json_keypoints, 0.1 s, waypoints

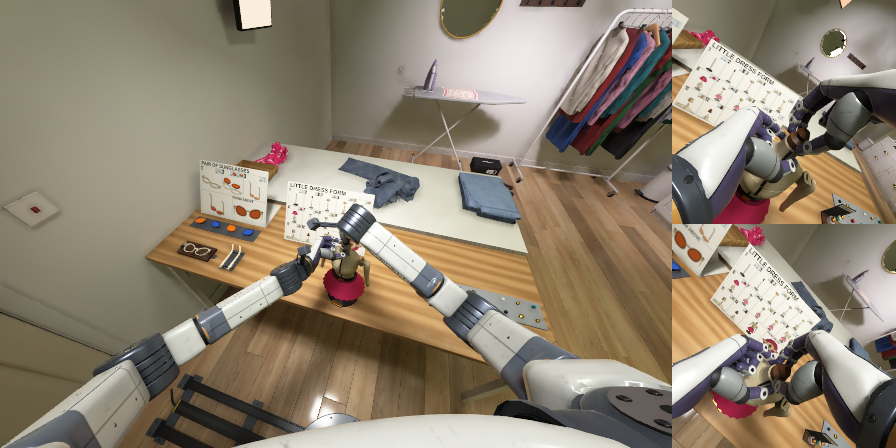R 583 -108 334, 1 1 -100, 98 -18 0, 20, tips 14 29 124, 24 64 125, 5 64 125, -10 42 56, -22 42 51. L 583 -101 302, 8 -93 -35, -100 -9 0, 19, tips 16 -24 124, 15 -70 125, 6 -45 63, -10 -43 56, -22 -42 51. Base. Head -8 46. Camera 130 -11 894, 69 -10 -72, -14 -99 0
{"right": {"points": [582.4, -109.5, 453.6, 563.4, -104.1, 333.5, 602.6, -111.3, 333.6], "thumb": [14.0, 29.0, 123.8], "index": [24.3, 64.2, 125.1], "middle": [5.3, 63.5, 125.2], "ring": [-10.3, 42.5, 56.1], "little": [-21.7, 41.7, 51.1]}, "left": {"points": [572.9, 11.3, 343.3, 563.5, -102.5, 301.9, 602.2, -99.1, 301.9], "thumb": [15.5, -23.8, 124.1], "index": [15.0, -70.2, 124.9], "middle": [6.4, -45.3, 62.7], "ring": [-10.1, -43.0, 55.9], "little": [-21.8, -41.7, 51.0]}, "base": [0.0, 0.0, 0.000], "head": [-0.141, 0.799]}

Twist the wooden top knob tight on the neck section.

{"right": {"points": [582.9, -108.2, 453.5, 573.0, -101.7, 333.4, 594.2, -114.8, 333.5], "thumb": [18.5, 59.8, 111.0], "index": [21.5, 48.2, 119.6], "middle": [5.6, 48.7, 118.9], "ring": [-9.7, 41.4, 56.4], "little": [-21.1, 41.2, 51.5]}, "left": {"points": [572.7, 11.2, 343.4, 571.2, -102.0, 301.6, 595.2, -99.7, 301.6], "thumb": [18.5, -56.5, 112.9], "index": [20.2, -38.3, 112.8], "middle": [6.4, -44.6, 62.4], "ring": [-10.2, -43.2, 55.7], "little": [-21.1, -40.8, 51.7]}, "base": [0.3, 0.7, 0.000], "head": [-0.135, 0.798]}
